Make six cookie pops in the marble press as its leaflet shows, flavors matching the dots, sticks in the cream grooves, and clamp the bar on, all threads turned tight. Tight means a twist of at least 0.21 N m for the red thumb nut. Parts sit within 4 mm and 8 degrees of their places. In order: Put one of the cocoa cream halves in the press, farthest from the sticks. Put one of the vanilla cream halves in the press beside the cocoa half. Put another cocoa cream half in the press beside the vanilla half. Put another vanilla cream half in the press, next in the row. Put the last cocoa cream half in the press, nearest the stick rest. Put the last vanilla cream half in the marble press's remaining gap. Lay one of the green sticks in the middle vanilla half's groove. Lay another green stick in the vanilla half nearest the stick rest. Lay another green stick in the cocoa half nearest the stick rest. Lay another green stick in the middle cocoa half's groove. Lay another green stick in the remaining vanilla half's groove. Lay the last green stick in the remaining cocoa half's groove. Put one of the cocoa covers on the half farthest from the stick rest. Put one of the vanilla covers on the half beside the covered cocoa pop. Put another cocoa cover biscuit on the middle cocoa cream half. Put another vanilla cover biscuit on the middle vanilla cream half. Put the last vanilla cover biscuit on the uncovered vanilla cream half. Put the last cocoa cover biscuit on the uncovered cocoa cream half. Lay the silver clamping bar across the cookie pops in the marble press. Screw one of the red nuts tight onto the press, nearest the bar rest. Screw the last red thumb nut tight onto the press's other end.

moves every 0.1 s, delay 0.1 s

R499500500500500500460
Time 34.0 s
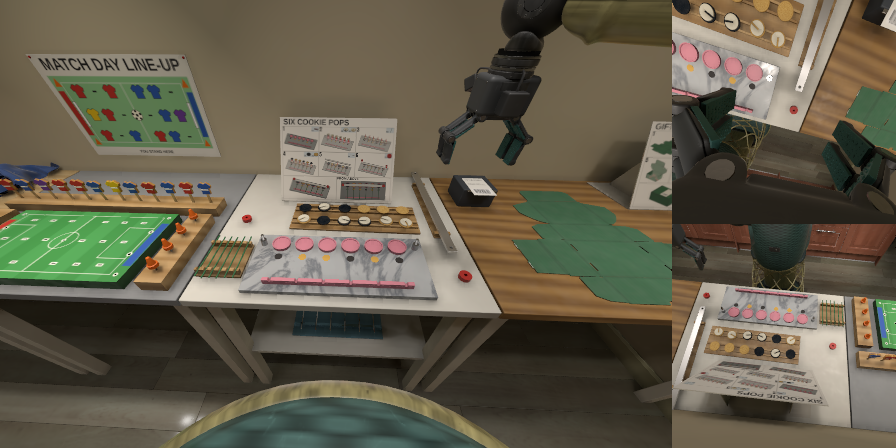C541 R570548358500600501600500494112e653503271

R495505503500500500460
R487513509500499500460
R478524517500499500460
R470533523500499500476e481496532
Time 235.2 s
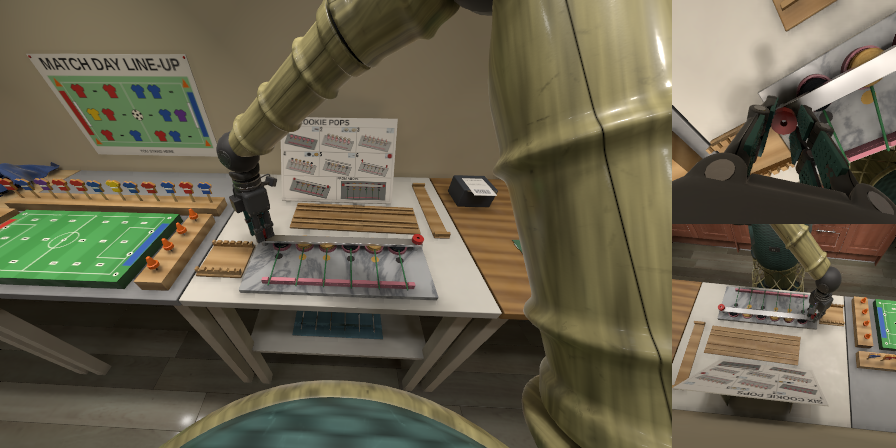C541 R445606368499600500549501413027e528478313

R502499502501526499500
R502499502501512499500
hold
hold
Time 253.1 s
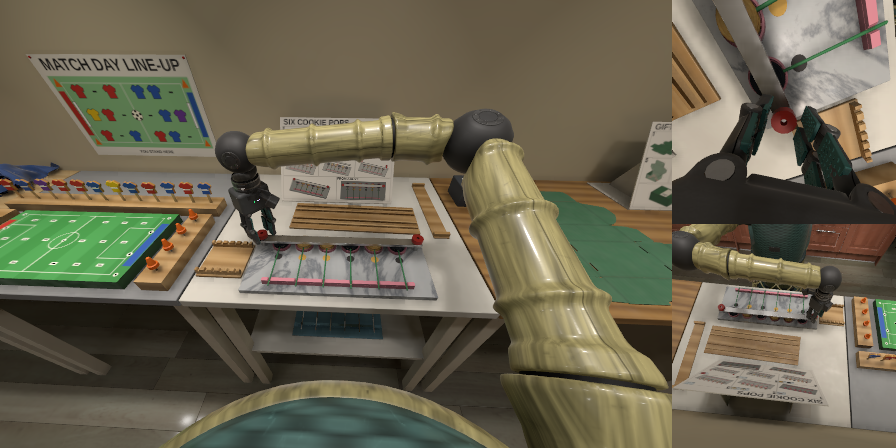C541 R446606368499600501433500425039e566539354

hold
hold
hold
R499499500500511500487
R499499500500523500500e498494498
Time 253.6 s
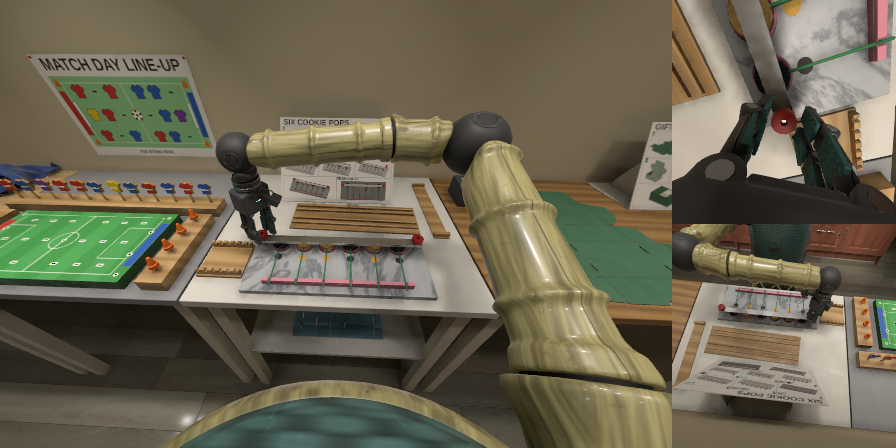C541 R446606368499600501439500421039e566540355

R500500499500535500500e499491497
R500501499500546500500e499487496
R500501500500551500500e498486496
R500501500500552500500
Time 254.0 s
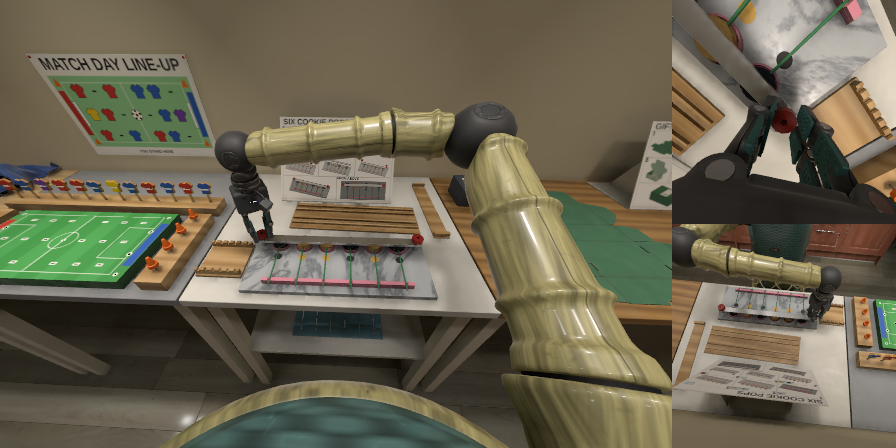C541 R446606368499600501404500470028e565534353

R500500500500552500500e497483494
R500500499500552500500
R500500499500551500500e496482493
R500500499500551500500
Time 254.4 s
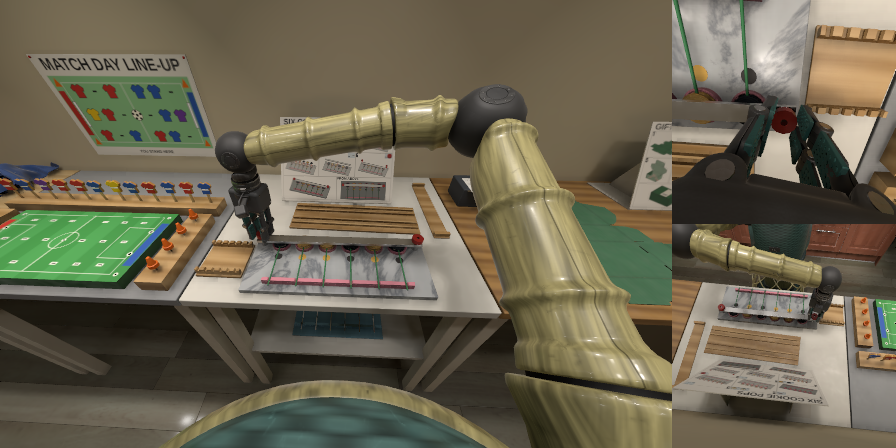C541 R446606368499600501408499539028e564528351

R500500500500552500500e494481492
R500500500500552500500
R500500499500552500500e492479490
R500500499500553499500e491479490
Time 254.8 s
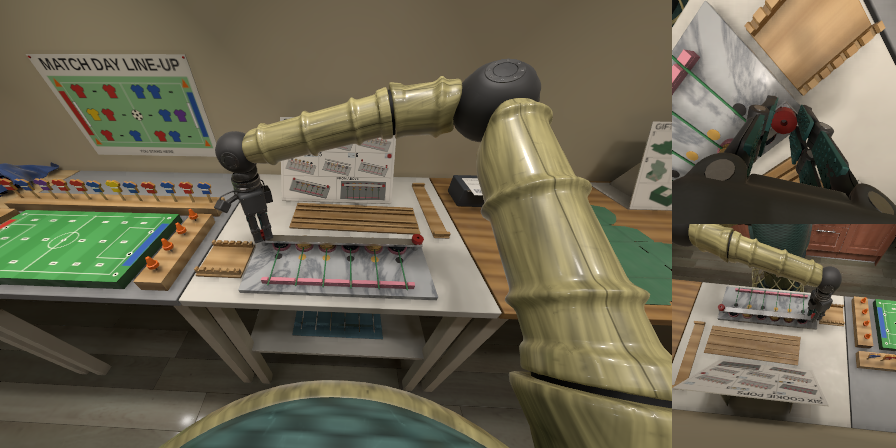C541 R446606368499600501463499593028e561519347

R500500499500554500500
R500499499500554500500e489475486
R500499499500555500500e488477486
R500499500500555500500
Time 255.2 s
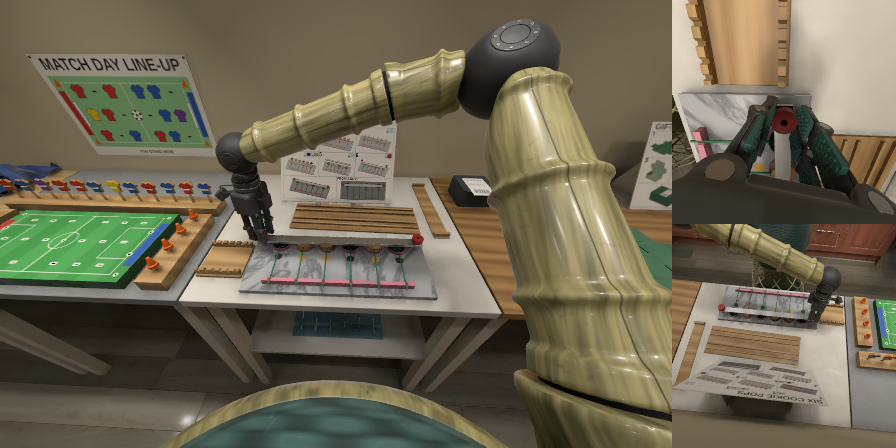C541 R446606368499600501552500585027e556506340

R500499500500554500500e484474483
R500499500500554499500
R500499500500554500500e481474480
R500499500500554500500
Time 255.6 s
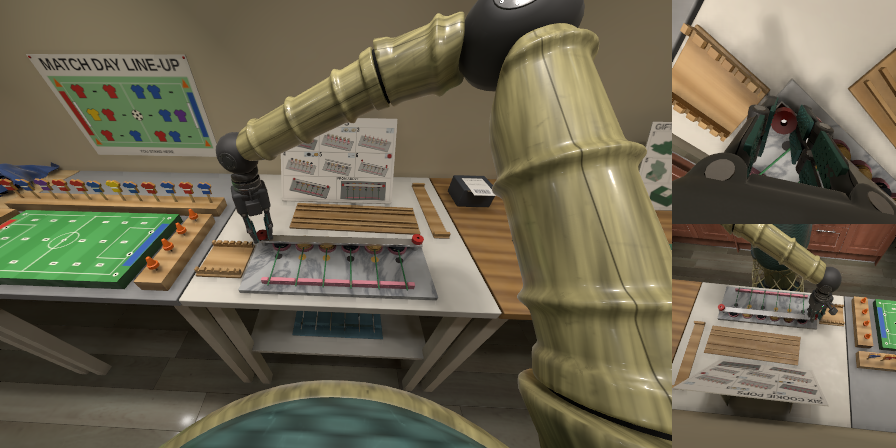C541 R445606368499600500596501529027e550498334

R500499500500554500500e477475477
R500499500500554499500e475476475
R500499500500554499500e473477473
R500499500501554500500e472478472
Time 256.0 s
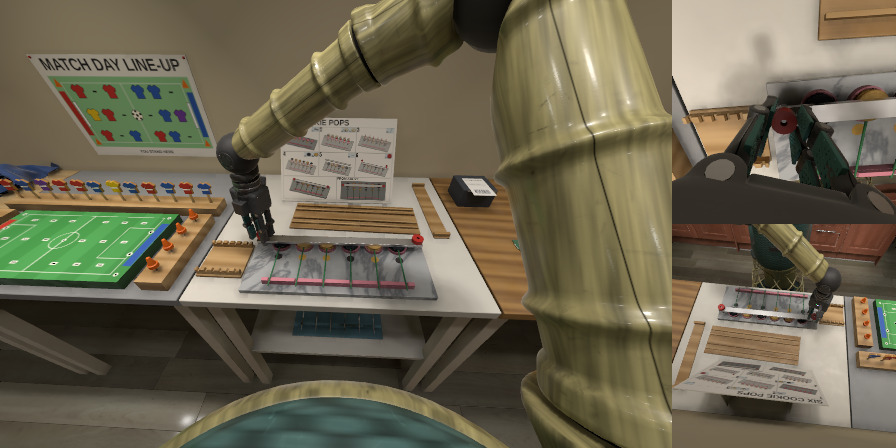C541 R445607368499600500586501449027e540487325

R500499500501549500500
R500499500500539499500e476485478
R500498500500525499500
R500498500501511500500
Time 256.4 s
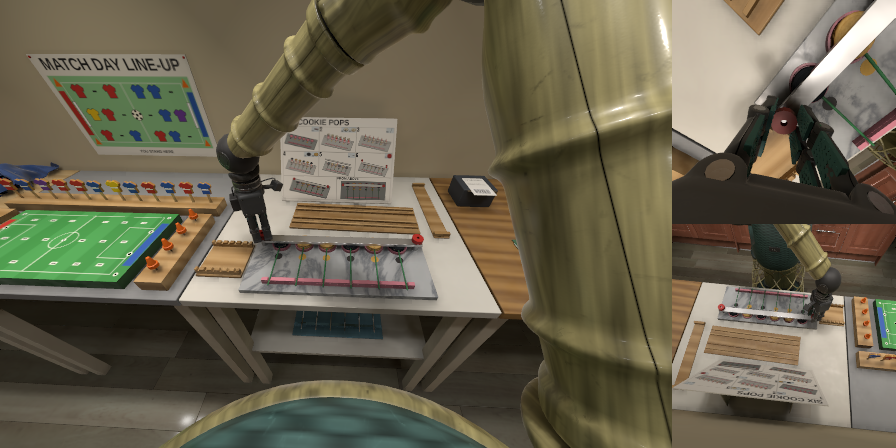C541 R445607368499600500530500405027e529479315

hold
hold
hold
hold
hold
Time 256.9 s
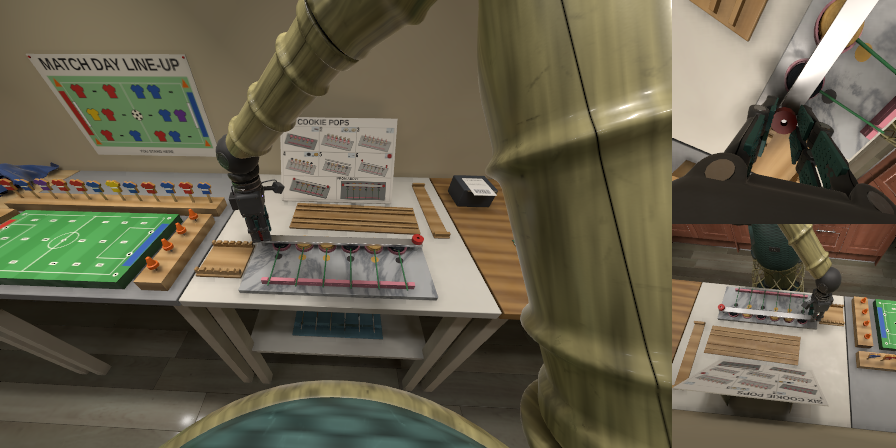C541 R445607368499600501520501402027e527478312

R501497501
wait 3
R501498501500494500511
R502498501500485500500e512505509
R502499501500468499500
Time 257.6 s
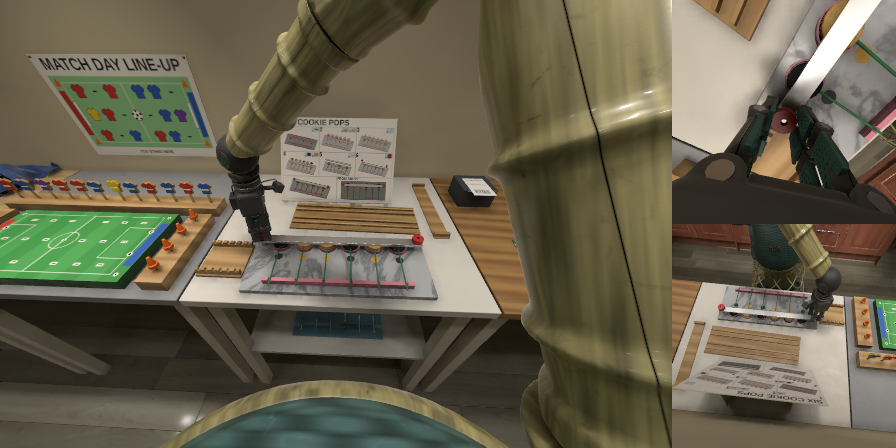C541 R446606368499600501524501403028e528478313

R500501500500453500500e527518526
R499501499500446500500
R500500500500445500500e529524528
R500500499500445500500
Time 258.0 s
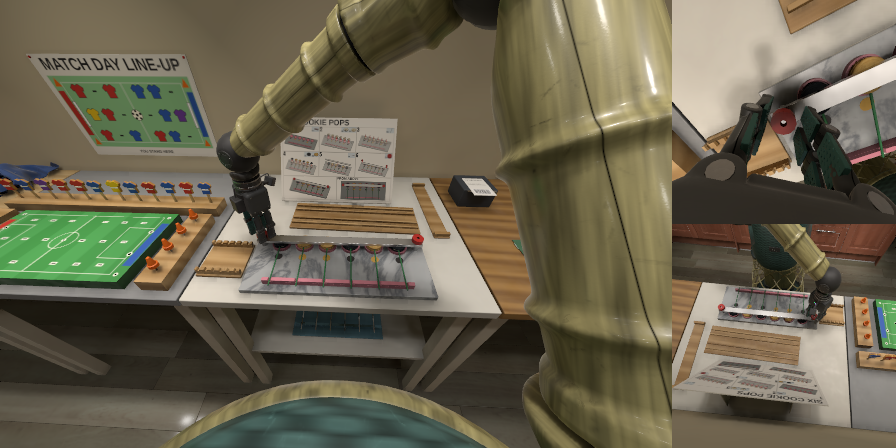C541 R446606368499600501577501437039e538485322

R500500500500445500500e524526525
R499500500500446500500e522527524
R499500500500446500500e519527522
R500501499500445499500e517527520
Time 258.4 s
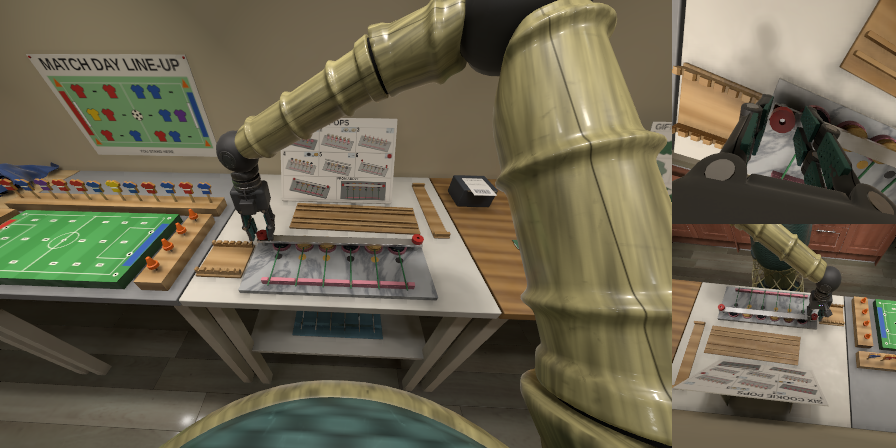C541 R446606368499600501599501515039e550496333

R500501499500445499500
R500500500500446500500e514526516
R499500499500446500500
R500500499500446500500e511525514
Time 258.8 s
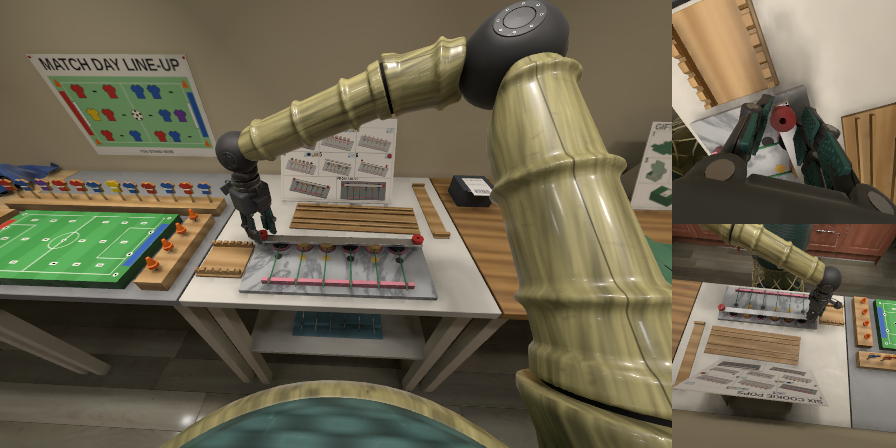C541 R446606368499600501545500589039e558510343

R499500500500447500500
R500501500500448500500e508524512
R500500499500448500500
R500500500500448500500e506522510
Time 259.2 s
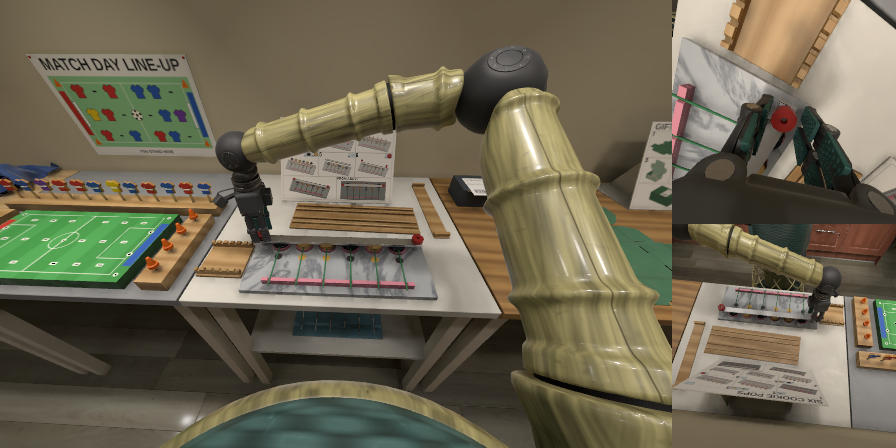C541 R446606368499600501476499597039e561518347

R499499500500448500500e505522509
R499500500500448499500e504521508
R500500499500448499500
R500500499500448500500e503518507
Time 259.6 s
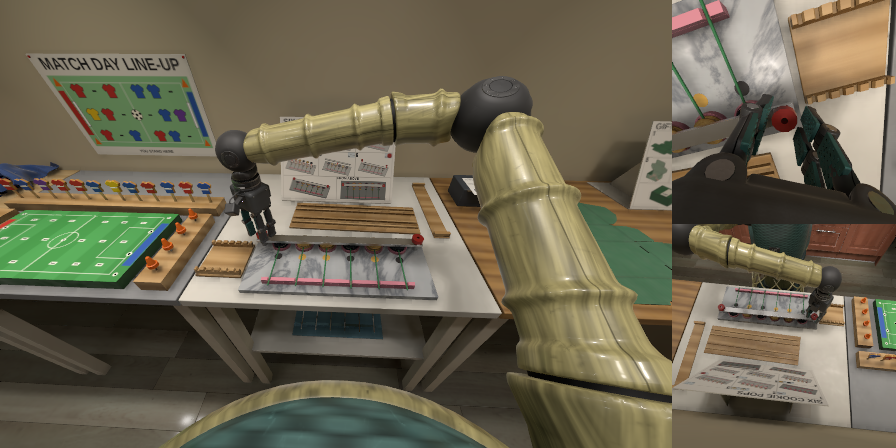C541 R446605368499600501413499550039e564528351

R499500500500448500500
R500501500500448500500e503518506
R499500499500448500500
R500500500500452500500e503514504
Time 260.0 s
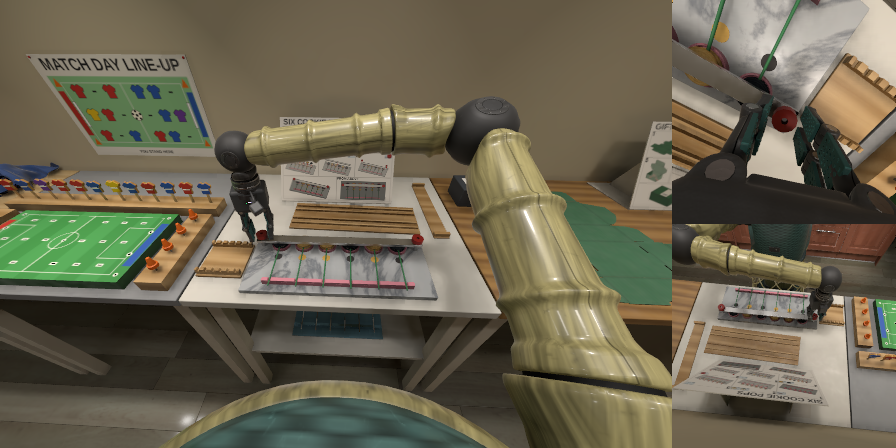C541 R446606368499600501404500472039e565535353

R500500500500461500500e502514504
R500501500500473500500
R500500500500488500500
hold
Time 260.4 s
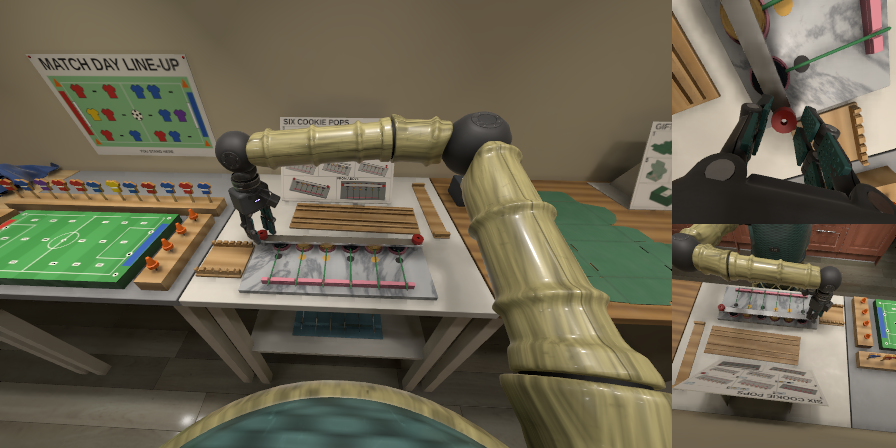C541 R446606368499600500436500423039e566541355

hold
R500500500500500500500
hold
R499500500500505500482
R500500500500514500500e499497499
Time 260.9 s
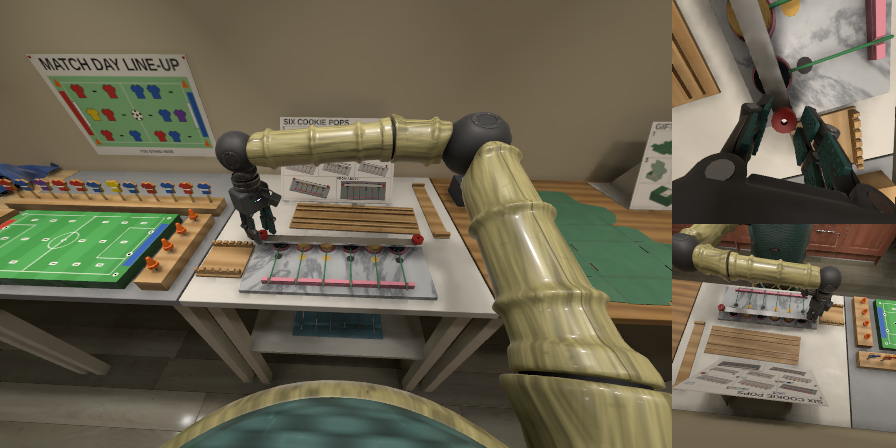C541 R446606368499600500438500422039e566541355

R500500500500526500500e499493498
R500500500500540500500e499489497
R500500500500548500500e498486496
R500500500500550500491e498484495
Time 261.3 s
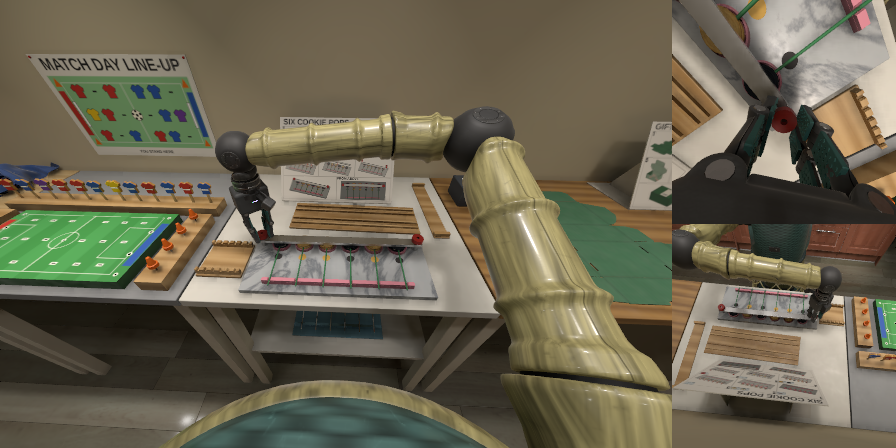C541 R446606368499600500408499460027e565536354

R500500500500551500500e497484495
R500500500500551500500e497483494
R500500500500551500500e496483494
R500500500500551500500e496482493
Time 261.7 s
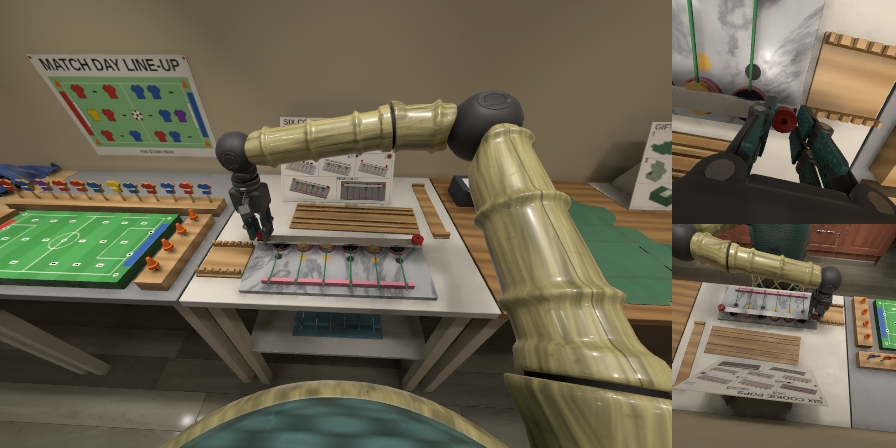C541 R446606368499600500404499527027e564530352

R500500499500550500500e495481492
R500500499500551500500e494481492
R500500499500553500500e493479491
R500500499500553499500e492477490
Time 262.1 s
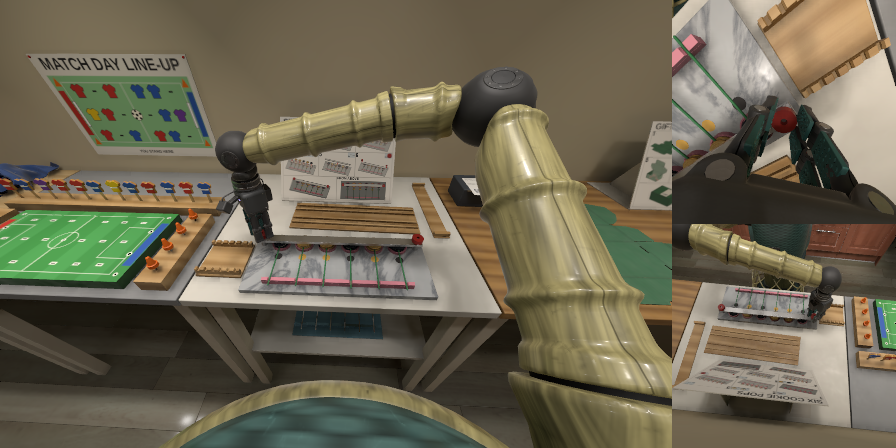C541 R446606368499600500460499592027e562520347

R500500499500553499500e491477489
R500500499500553500500
R500500499500553500500e489476486
R500500499500553499500e488477486
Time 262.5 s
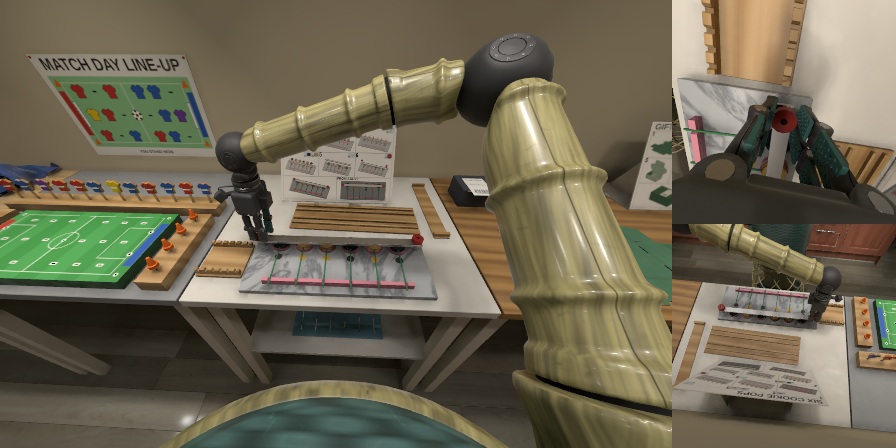C541 R446606368499600501530500596027e558512343

R500500499500554499500
R500500499500554500500e485474483
R500500500500552500500
R500500500500545500500e484479484
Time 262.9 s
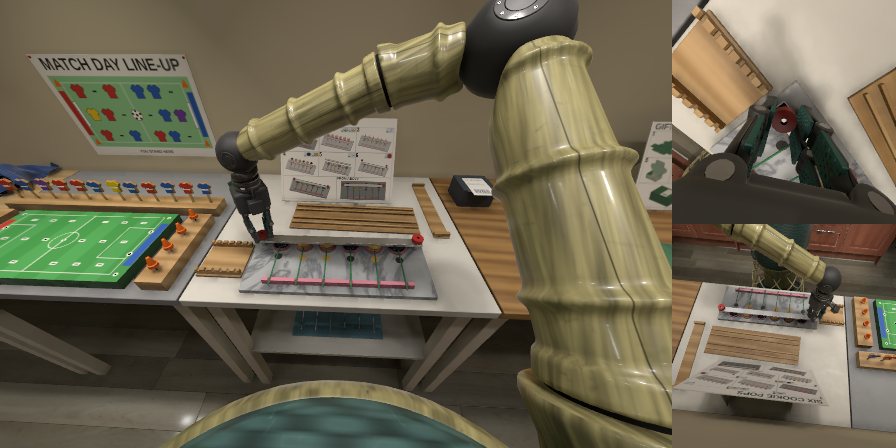C541 R446606368499600501590501543027e553501337

R500500500500538499500
R500500500500530499500e488486488
R500500500500522500500
R500500500500519500500
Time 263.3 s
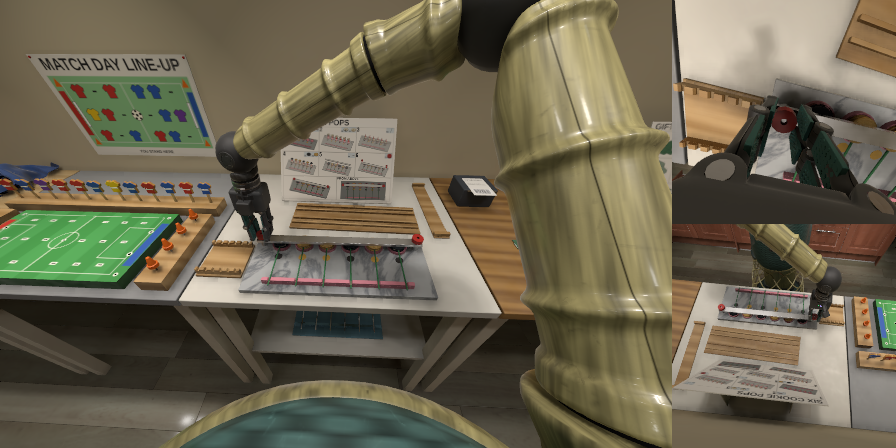C541 R446606368499600500598501481027e546492330

R500500500500519499500
R500500500500520500500e491491491
R500500500500520500500
R500500500500519499500e491491491
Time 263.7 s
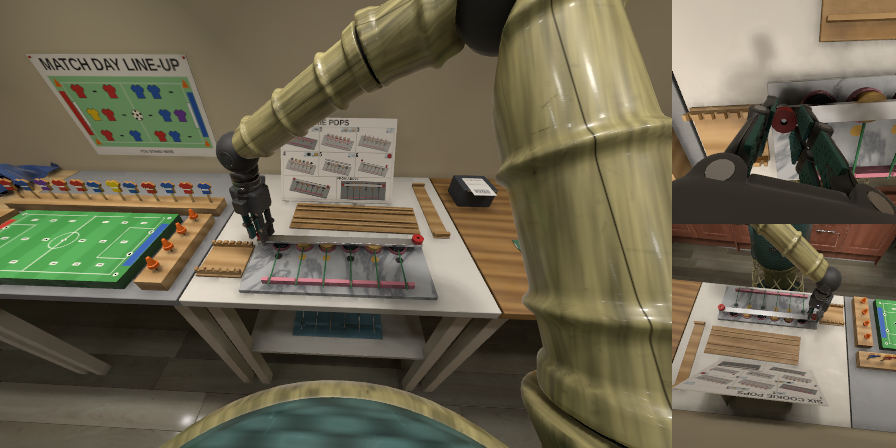C541 R445606368499600500588501453027e542488326

R500500500500519499500
R500500500500519500500
R500500500500519500500e490492490
R500500500500515499500
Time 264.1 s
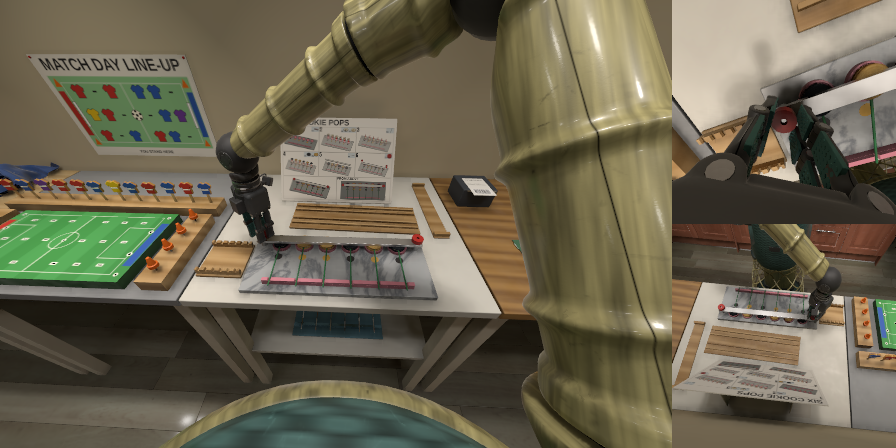C541 R445606368499600500574501432027e539485323

R500500500500509499500
R500500500500500500500
hold
hold
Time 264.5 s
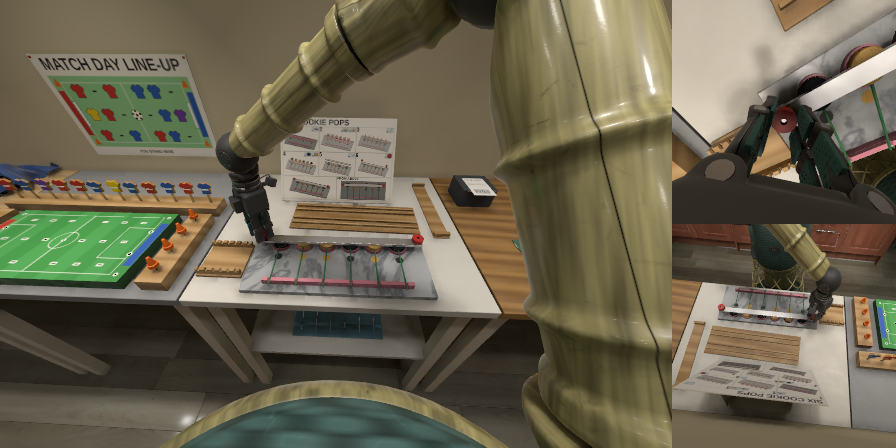C541 R445606368499600500565501424027e537484321

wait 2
R500500500500500500500
R501500501500503500500
R501500501500506499500
R502501502501507499500
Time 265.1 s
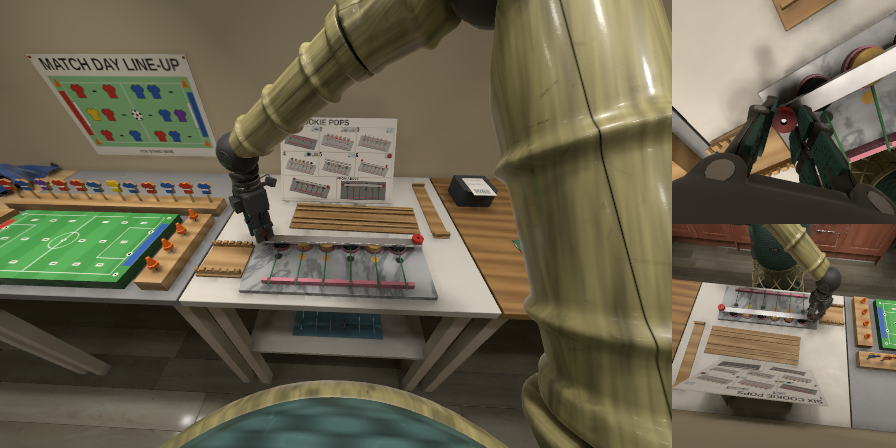C541 R445606368499600500564501423027e536483320

R501501502501507499500
hold
hold
R500500500500500500500
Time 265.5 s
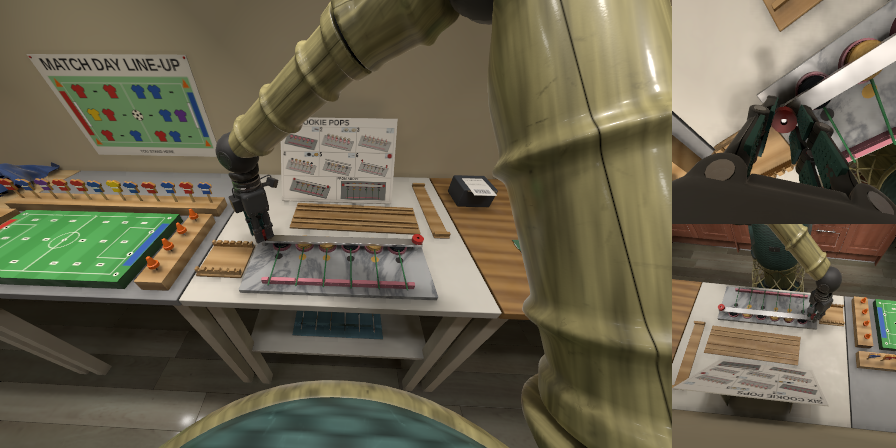C541 R445606368499600501559501419027e535483320

hold
hold
hold
R500500500
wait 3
R500500500500500500533
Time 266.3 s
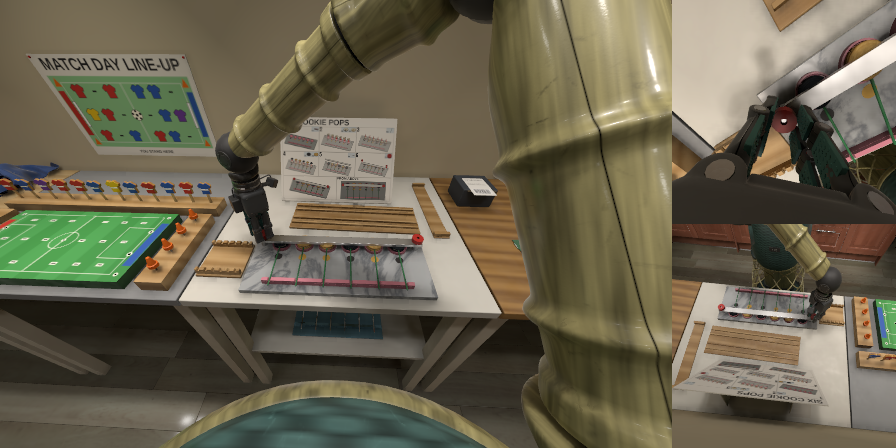C541 R445606368499600500559501419027e535483320

hold
hold
hold
hold
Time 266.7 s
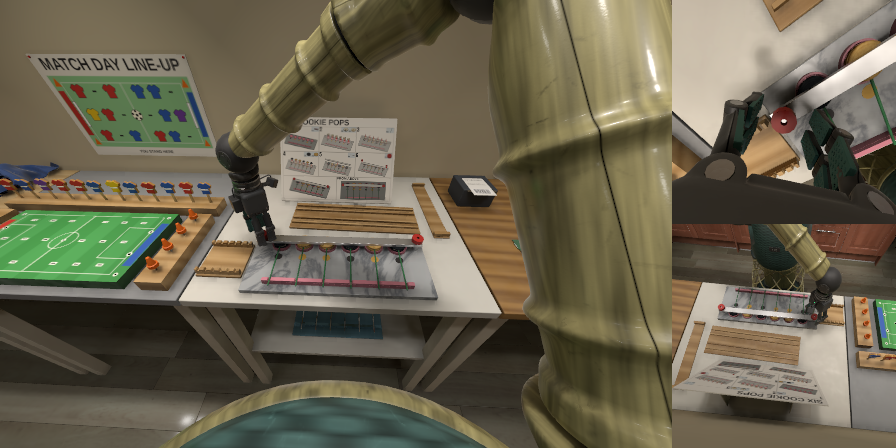C541 R445606368499600500559501419060e535483320

R500494500500501500500
R501484501500502500500
R501471498
R500460493e511484485
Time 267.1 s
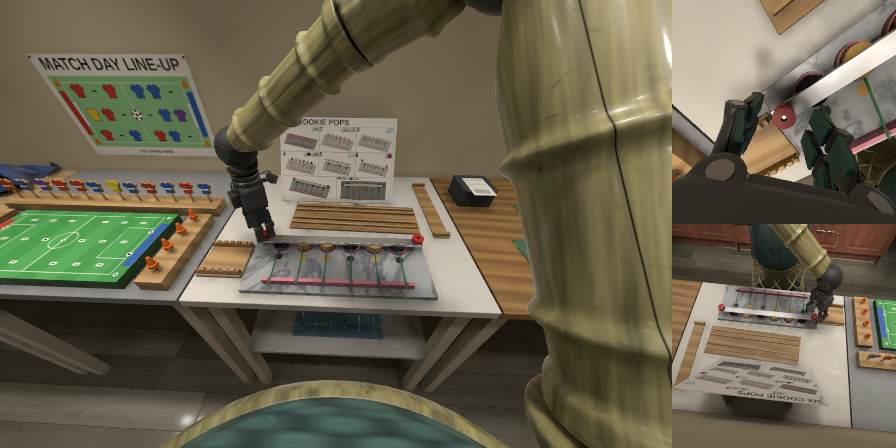C541 R446601368499600500558501418060e536481318

R500454485e513482481
R499454478e513479476
R499458471e511479474
R498462467500500499500e510480474
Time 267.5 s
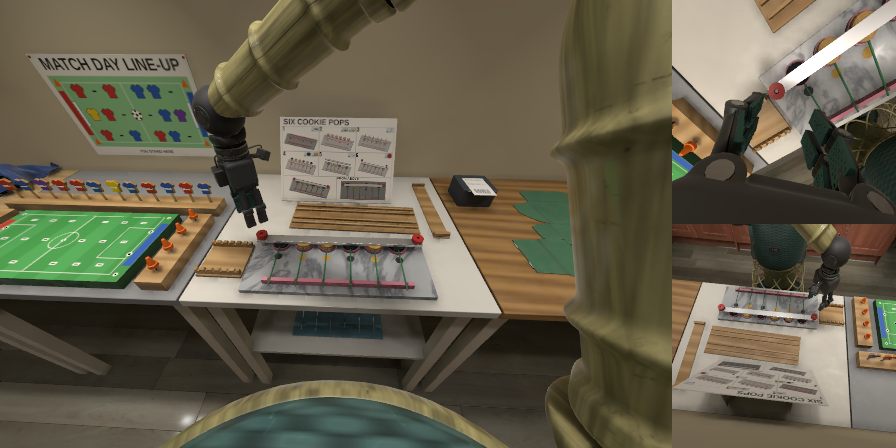C541 R445581360499600501558501418060e541473309

R499470471e508485479
R499478478
R499487487
hold
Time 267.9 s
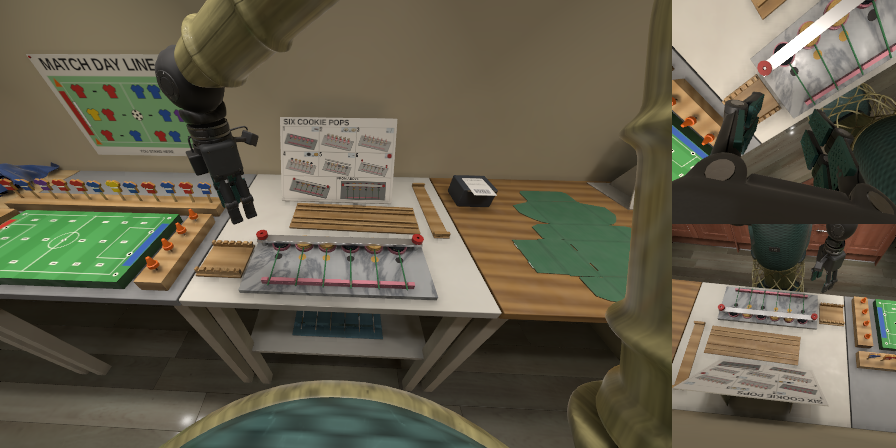C541 R445569349500600501558501418060e544465299

R500500499
hold
hold
hold
hold
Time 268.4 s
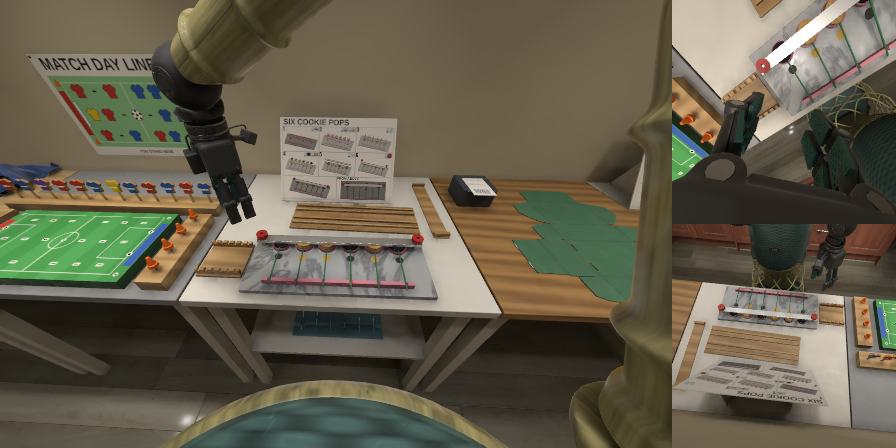C541 R445569348500600501558501418060e545465298

R499501501
hold
R500501500
hold
hold
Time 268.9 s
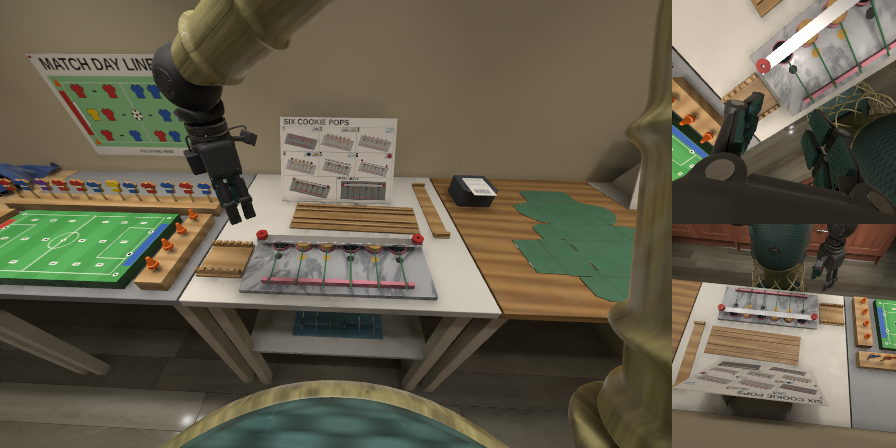C541 R445569348500600501558501418060e544465298

hold
hold
hold
hold
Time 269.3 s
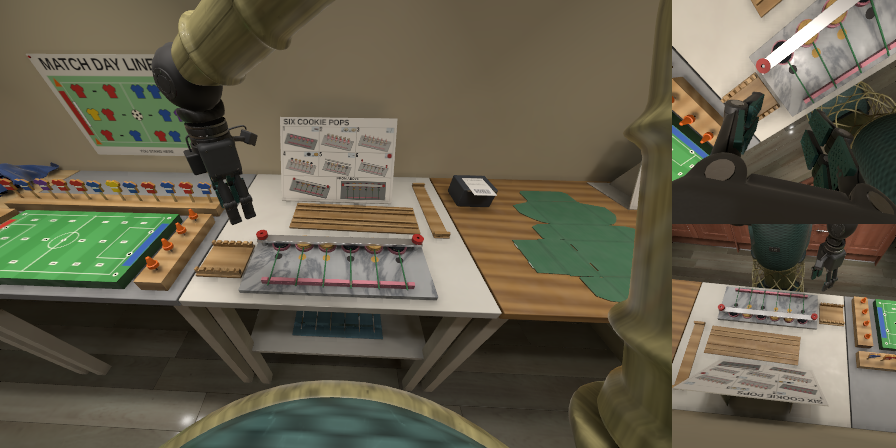C541 R445569348500600501558501418060e544465298

hold
hold
hold
hold
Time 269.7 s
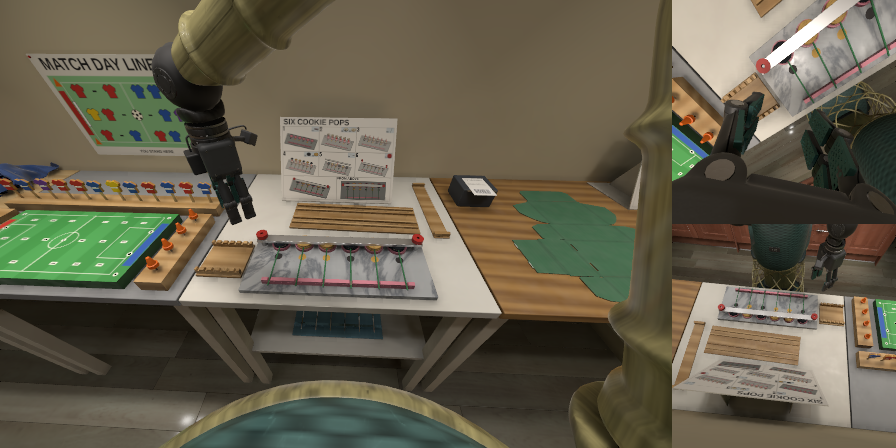C541 R445569348500600501558501418060e544465298

done
